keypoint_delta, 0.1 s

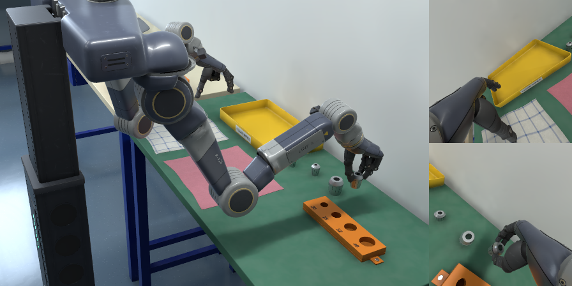R 386 757 1238, 1 100 0, 85 -1 53, 26, tips 15 27 124, 24 68 125, 6 68 125, -10 41 57, -22 41 52. L 12 713 1670, 0 100 0, -90 0 -44, 96, tips 15 12 123, 23 -106 124, 6 -106 125, -10 -40 67, -21 -39 60. Base. Camera 858, 1 48 88, 100 -2 0

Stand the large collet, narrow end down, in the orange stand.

R487498448512499508488500490t502518494i499491497m500492497r500500500l500500500 L500500499500500501500500501t500500500i500500500m500500500r500500500l500499500 B500500500
